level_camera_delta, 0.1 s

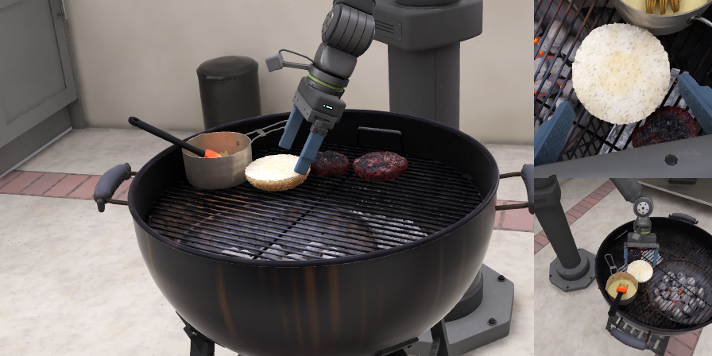R -2 539 1307, -46 88 -9, -19 0 98, 110. Camera 1293, -4 41 91, 100 9 0

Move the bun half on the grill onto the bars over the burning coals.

R491518498
